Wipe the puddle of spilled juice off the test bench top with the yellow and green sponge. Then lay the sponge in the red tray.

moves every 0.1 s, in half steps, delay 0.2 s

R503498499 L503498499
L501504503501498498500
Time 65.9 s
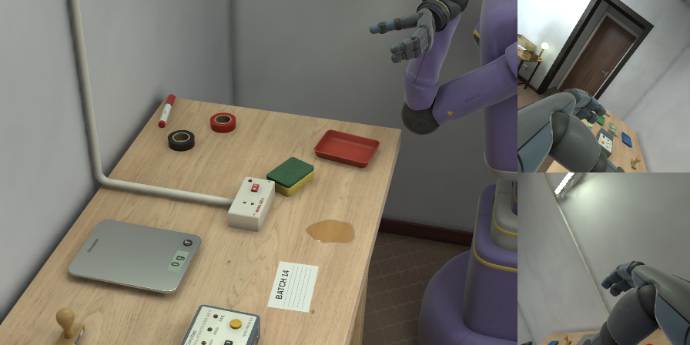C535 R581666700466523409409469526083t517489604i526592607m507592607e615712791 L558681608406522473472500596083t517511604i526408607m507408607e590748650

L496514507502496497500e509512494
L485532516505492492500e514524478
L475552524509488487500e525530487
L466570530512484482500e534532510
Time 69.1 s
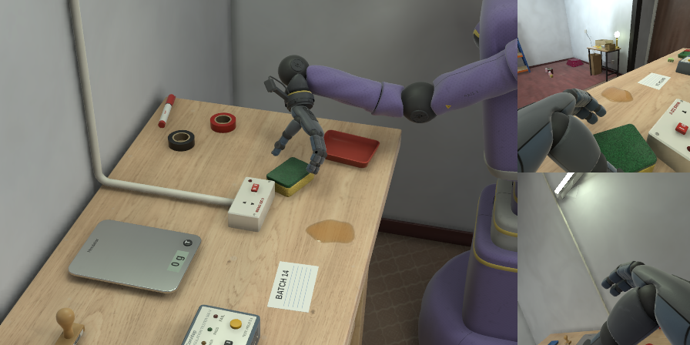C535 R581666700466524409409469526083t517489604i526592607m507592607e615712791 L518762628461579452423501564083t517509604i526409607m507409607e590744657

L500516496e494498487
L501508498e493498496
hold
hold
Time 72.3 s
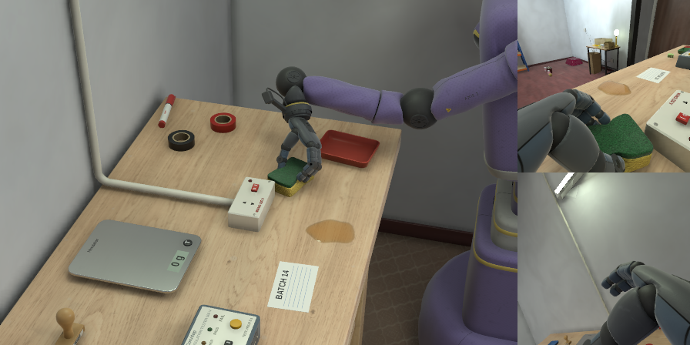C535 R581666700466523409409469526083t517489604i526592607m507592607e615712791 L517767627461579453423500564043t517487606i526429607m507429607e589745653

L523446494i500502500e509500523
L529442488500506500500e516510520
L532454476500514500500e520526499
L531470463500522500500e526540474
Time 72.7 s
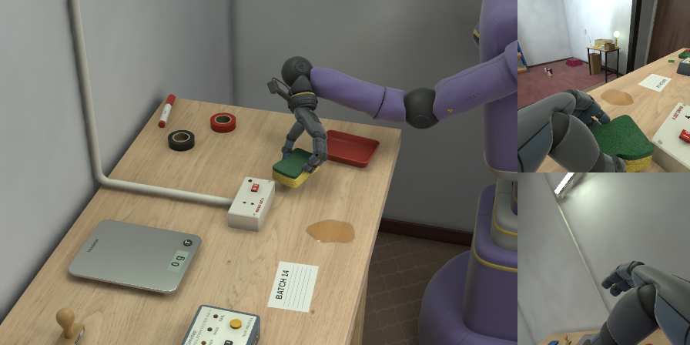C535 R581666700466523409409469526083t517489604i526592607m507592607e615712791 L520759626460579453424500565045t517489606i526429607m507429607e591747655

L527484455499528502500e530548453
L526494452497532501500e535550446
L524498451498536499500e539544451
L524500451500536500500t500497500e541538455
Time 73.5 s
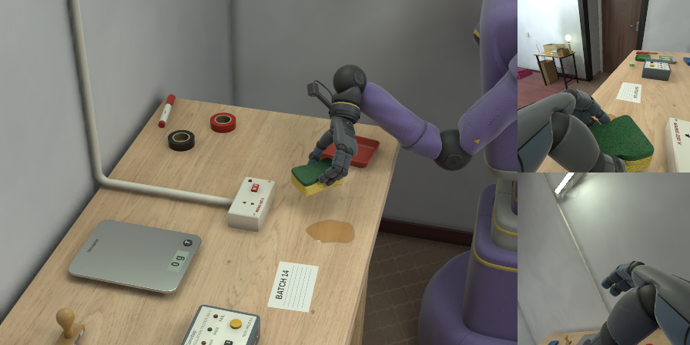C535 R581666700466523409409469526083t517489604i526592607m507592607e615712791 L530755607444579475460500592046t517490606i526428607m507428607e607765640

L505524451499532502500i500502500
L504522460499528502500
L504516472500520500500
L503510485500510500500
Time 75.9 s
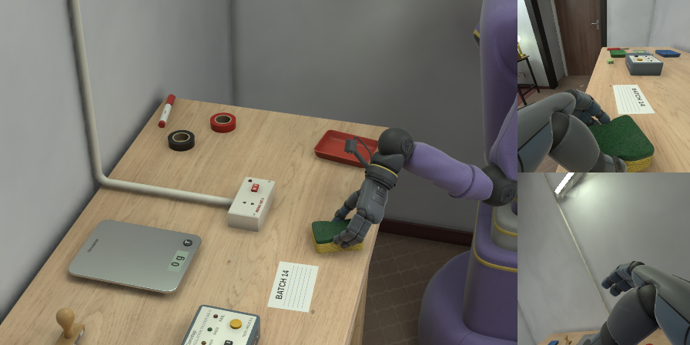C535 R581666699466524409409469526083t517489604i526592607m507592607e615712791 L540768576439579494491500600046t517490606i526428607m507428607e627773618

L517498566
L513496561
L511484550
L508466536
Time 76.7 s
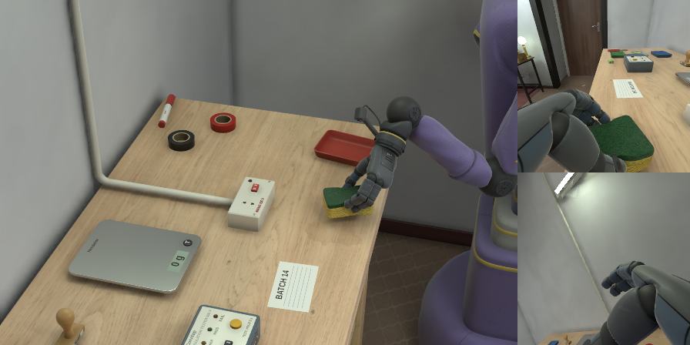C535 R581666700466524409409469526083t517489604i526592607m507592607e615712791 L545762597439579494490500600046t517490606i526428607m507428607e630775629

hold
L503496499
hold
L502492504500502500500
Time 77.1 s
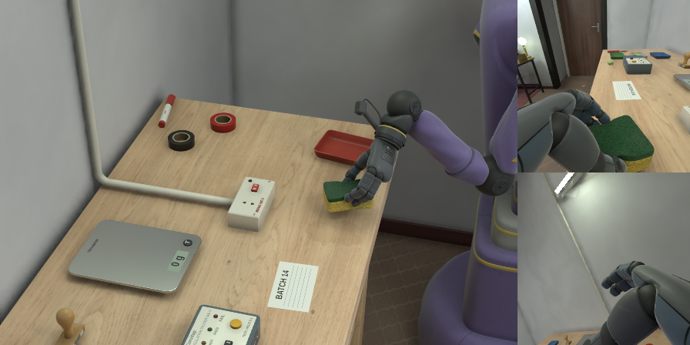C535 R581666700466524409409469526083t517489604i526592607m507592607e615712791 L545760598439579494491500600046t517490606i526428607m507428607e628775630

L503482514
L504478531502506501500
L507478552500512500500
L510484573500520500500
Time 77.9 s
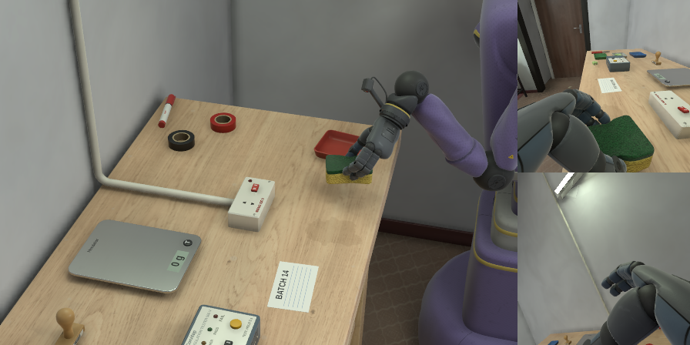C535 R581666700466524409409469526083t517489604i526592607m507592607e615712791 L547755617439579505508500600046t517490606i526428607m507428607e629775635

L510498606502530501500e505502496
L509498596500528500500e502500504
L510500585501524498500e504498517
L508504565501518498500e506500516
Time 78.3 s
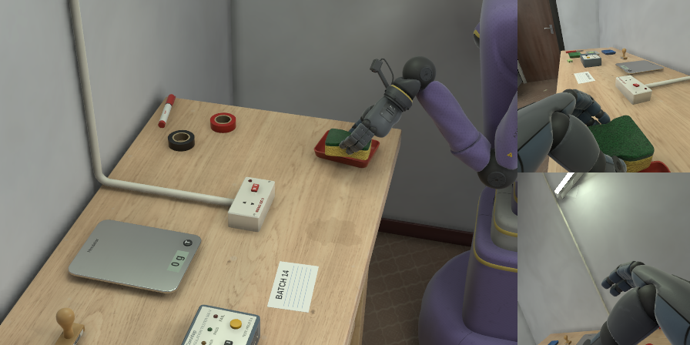C535 R581666700466524409409469526083t517489604i526592607m507592607e615712791 L549755641441579518530500596046t517490606i526428607m507428607e633776638

L506510539500512500500
L502510518502506501500
L503504507
L502500501500502500500
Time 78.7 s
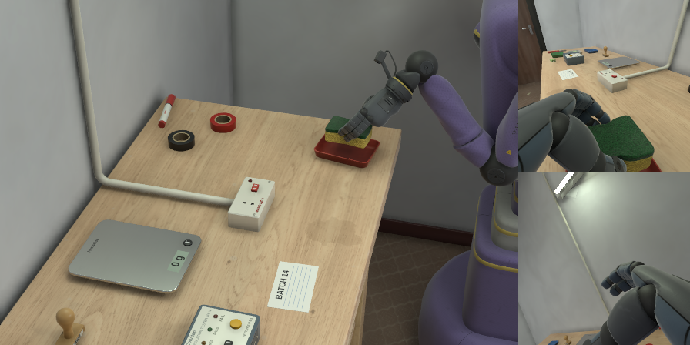C535 R581666700466523409409469526083t517489604i526592607m507592607e615712791 L551757653444579525541500591046t517490606i526428607m507428607e635776640

hold
L501498498500500500500
hold
hold
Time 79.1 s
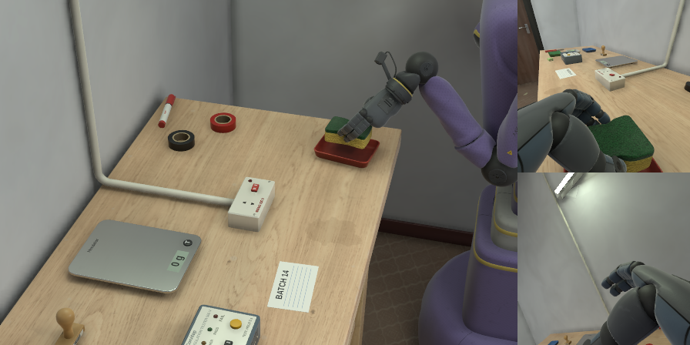C535 R581666700466523409409469526083t517489604i526592607m507592607e615712791 L551758653444579526542500591046t517490606i526428607m507428607e636776640

hold
hold
L501506498
L501516498
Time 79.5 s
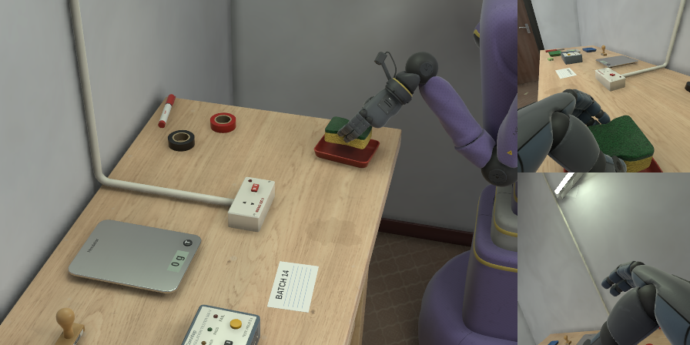C535 R581666700466523409409469526083t517489604i526592607m507592607e615712791 L550758653444579526541500591046t517490606i526428607m507428607e636776640

L503528499500502500500
L503534499
L503528499e515504484
L502520501e506502480
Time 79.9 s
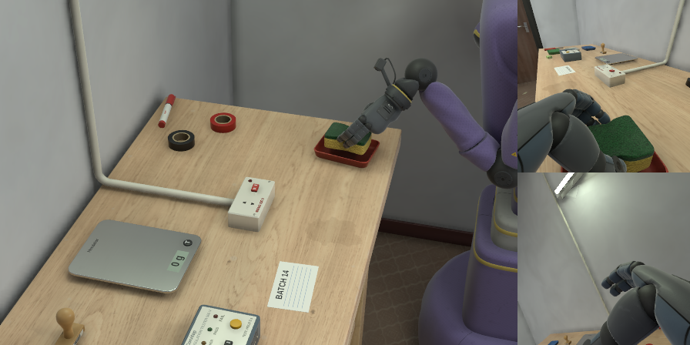C535 R581666700466523409409469526083t517489604i526592607m507592607e615712791 L550763653444579526542500591046t517490606i526428607m507428607e639777639

L502510501e500500486
hold
hold
hold
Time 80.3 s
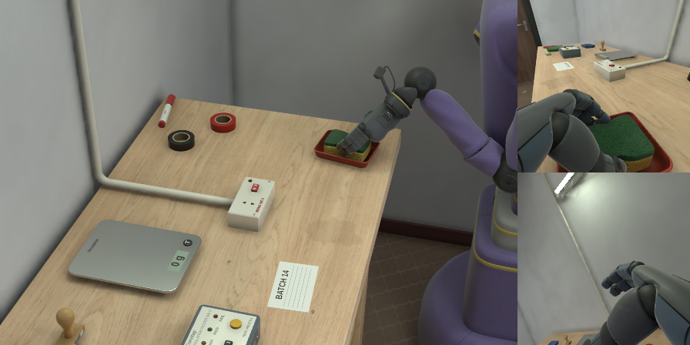C535 R581666700466523409409469526083t517489604i526592607m507592607e615712791 L550767653444579526542500591046t517490606i526428607m507428607e641777635

Lt500497500i500501500m500501500
Lt499502500i500497500m500497500
Lt499508500i500493500m500493500
Lt500509500i500492500m500492500
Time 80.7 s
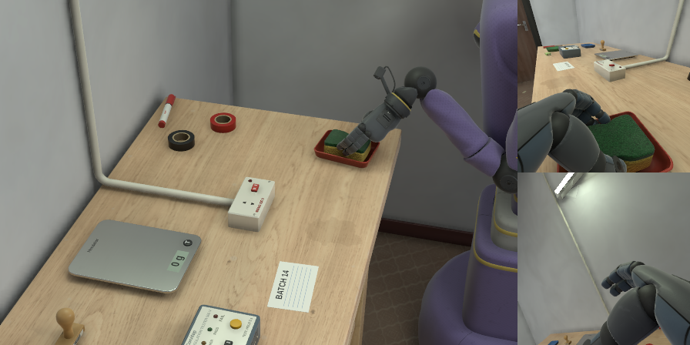C535 R581666700466523409409469526083t517489604i526592607m507592607e615712791 L551767653444579526542500591047t517490606i526428607m507428607e641777635

Lt500508499i500494499m500494499
Lt500506499
Lt500502500i500499500m500499500
hold
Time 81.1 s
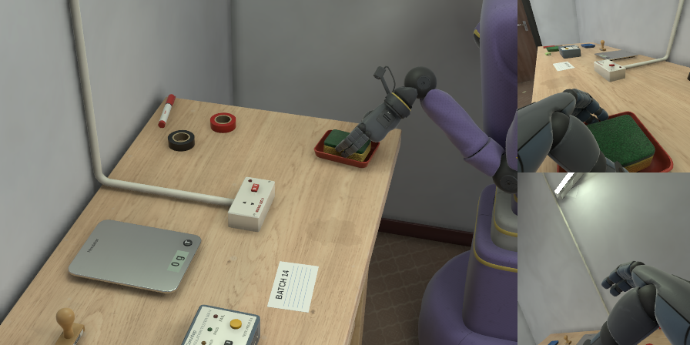C535 R581666700466523409409469526083t517489604i526592607m507592607e615712791 L551767653444579526542500591065t517500606i526419607m507419607e641777635

hold
hold
Lt500497500i500504500m500502500
Lt500490501i500508500m500504500
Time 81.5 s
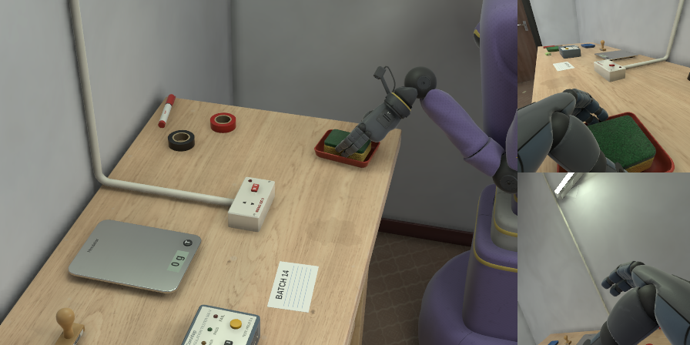C535 R581666700466523409409469526083t517489604i526592607m507592607e615712791 L551767653444579526542500591066t517501606i526419607m507419607e641777635

L501494498t501483500i500513499m500507500
L501484498t500487500i500510499
L503470499t500498500i500504500m500501500
L502452501500502500500t499504499i500501500m500500499
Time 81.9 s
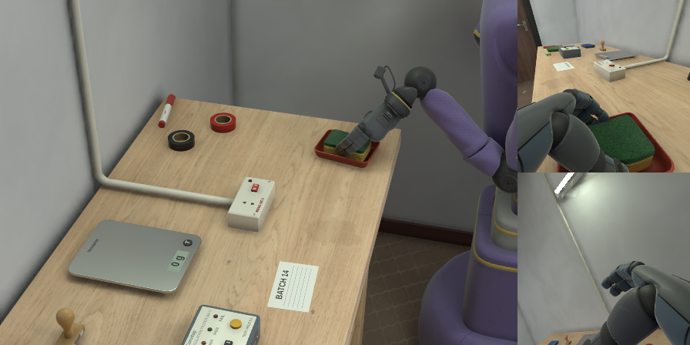C535 R581666700466523409409469526083t517489604i526592607m507592607e615712791 L550766653444579526542500591052t517492607i526425607m507425607e641777635

L504436500500508500500t500503499
L508424498500514500500t500501499m500501500
L512424496499520502500
L512430496499522502500t500499500
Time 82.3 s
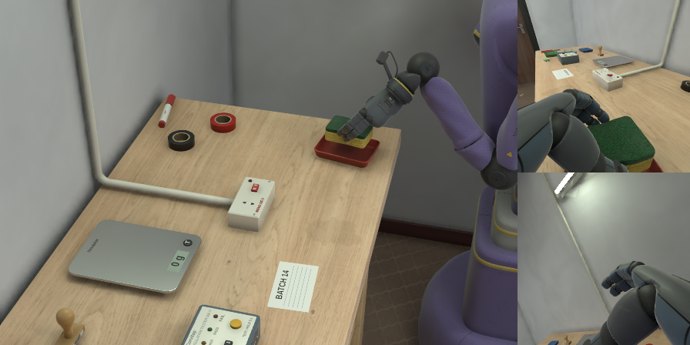C535 R581666700466523409409469526083t517489604i526592607m507592607e615712791 L551755653446579528546500589055t517495606i526425606m507425606e635776637

L511444498500520500500
L508462498500514500500
L506478499500508500500
hold
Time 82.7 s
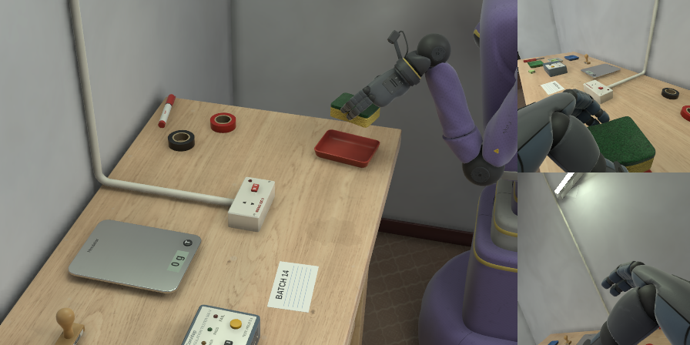C535 R581666700466523409409469526083t517489604i526592607m507592607e615712791 L553742653450579536559500581056t517497606i526425607m507425607e624774637

hold
hold
hold
L500508500500496500500
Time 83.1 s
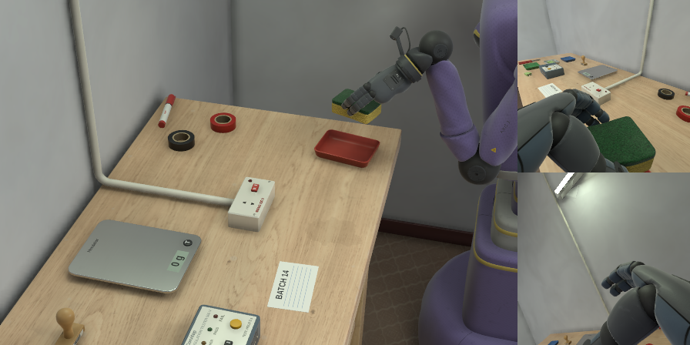C535 R581666700466523409409469526083t517489604i526592607m507592607e615712791 L553740653451579537560500580056t517497606i526425607m507425607e622773637

L497522501500490500500
L494544501500484500500
L492562502500478500500
L492568502500478500500
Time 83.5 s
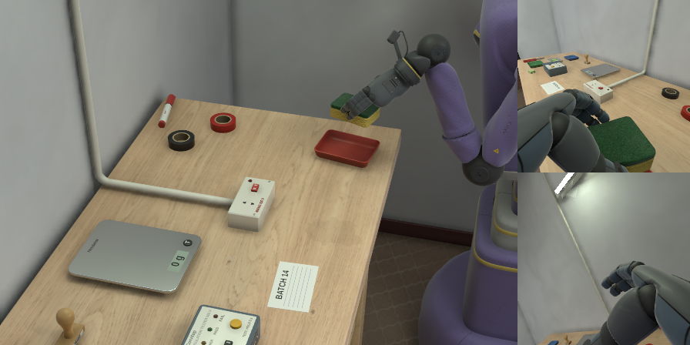C535 R581666700466524409409469526083t517489604i526592607m507592607e615712791 L553744653449579535556500583056t517497606i526425607m507425607e624773637

L492566502500480500500
L497556501502488501500
L500544500
L501532498
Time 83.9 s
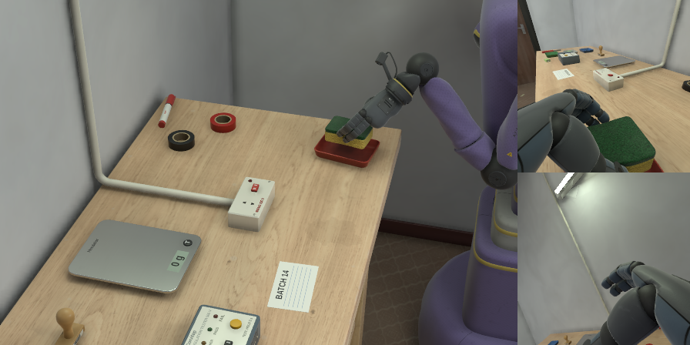C535 R581666700466524409409469526083t517489604i526592607m507592607e615712791 L550759653445579526543500590056t517497606i526425607m507425607e635776637

L503522499
L503510499
L503502499
hold
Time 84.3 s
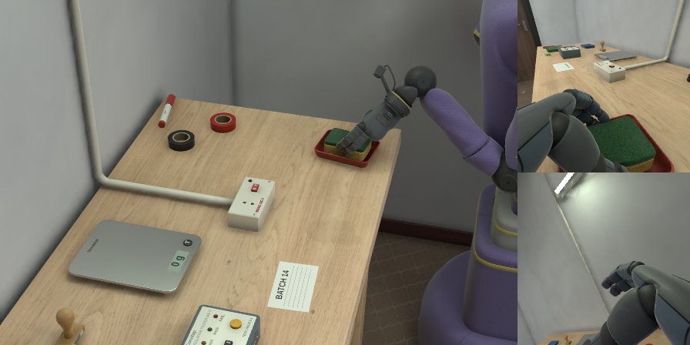C535 R581666700466524409409469526083t517489604i526592607m507592607e615712791 L550766653444579527543500590056t517497606i526425607m507425607e641777636

hold
Li500501500
Lt500501500i500498500m500498500
Lt500506500i500492500m500492500
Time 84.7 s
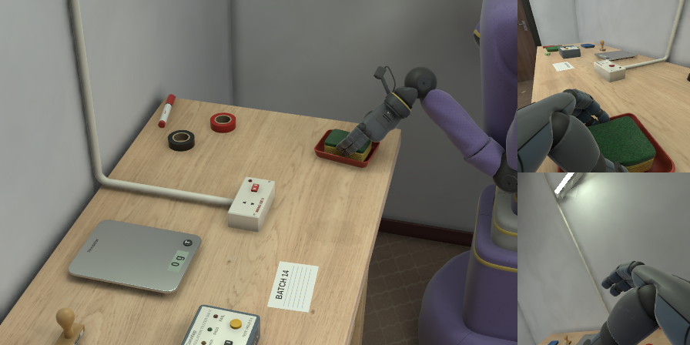C535 R581666700466523409409469526083t517489604i526592607m507592607e615712791 L550766653444579527543500590056t517497606i526425607m507425607e641777635

Lt500509500i500489500m500489500
Lt500508500i500491500m500490500
hold
hold
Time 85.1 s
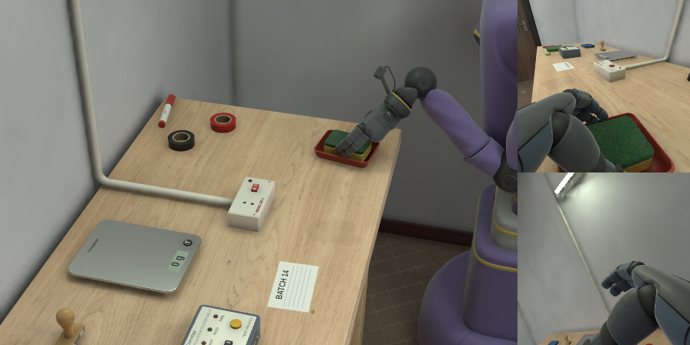C535 R581666700466523409409469526083t517489604i526592607m507592607e615712791 L550766653444579527543500590071t517503606i526417607m507417607e641777635

Lm500499500
hold
hold
hold
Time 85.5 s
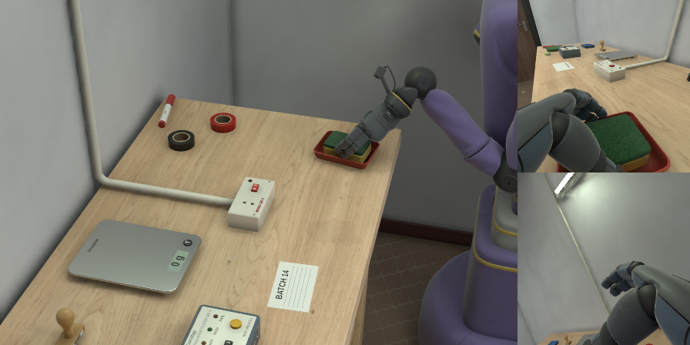C535 R581666700466523409409469526083t517489604i526592607m507592607e615712791 L550766653444579527543500590077t517507605i526414607m507414607e641777635

hold
L500484500
L500468500
L503446499
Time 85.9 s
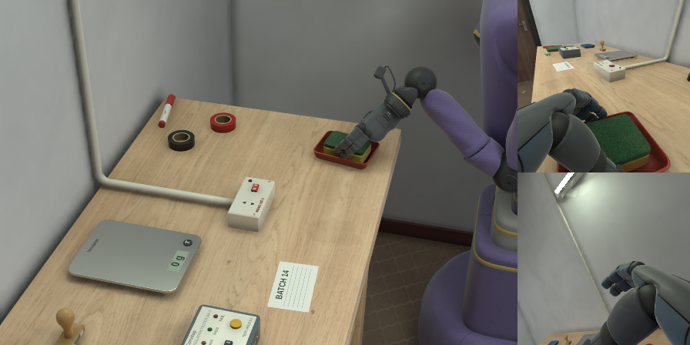C535 R581666700466523409409469526083t517489604i526592607m507592607e615712791 L550766653444579527543500590077t517507606i526414607m507414607e641777635

L504428500498500499500
L507416500
L508418498
L507438500
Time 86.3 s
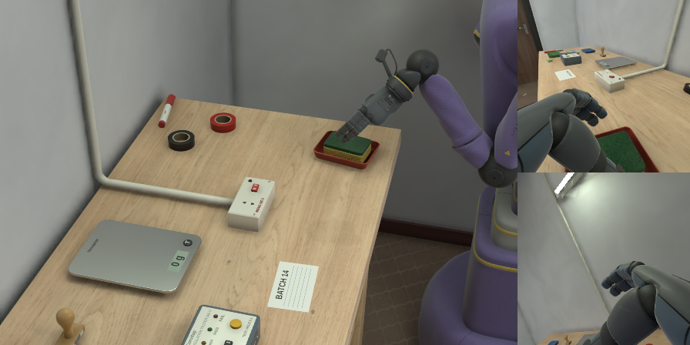C535 R581666700466523409409469526083t517489604i526592607m507592607e615712791 L551754653445579526543500591077t517507606i526414607m507414607e634776639

L506460499
L503480499
L503492499
hold
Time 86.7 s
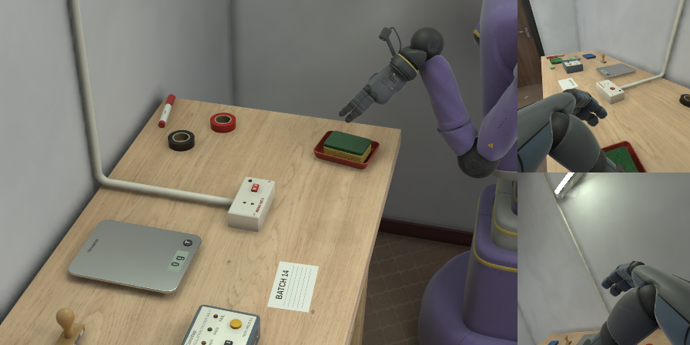C535 R581666700466523409409469526083t517489604i526592607m507592607e615712791 L552742653445579526543500590077t517507606i526414607m507414607e623772643

hold
hold
hold
hold
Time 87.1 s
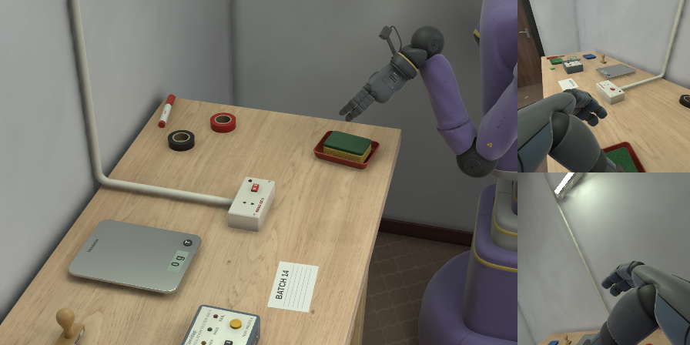C535 R581666700466523409409469526083t517489604i526592607m507592607e615712791 L552742653445579526543500590077t517507606i526414607m507414607e622772643

hold
hold
hold
hold
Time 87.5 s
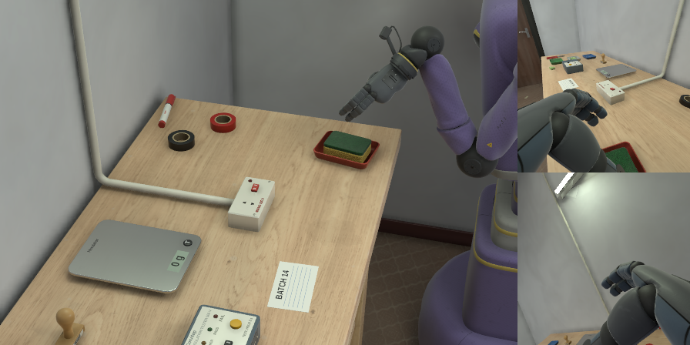C535 R581666700466523409409469526083t517489604i526592607m507592607e615712791 L552742653445579526543500590077t517507606i526414607m507414607e622772643

hold
hold
hold
hold
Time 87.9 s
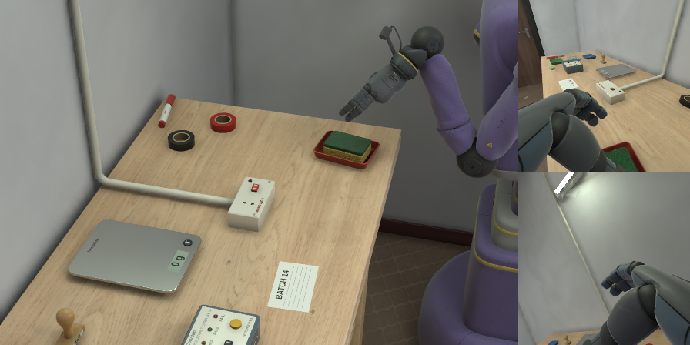C535 R581666700466523409409469526083t517489604i526592607m507592607e615712791 L552742653445579526543500590077t517507606i526414607m507414607e622772643

hold
hold
hold
hold
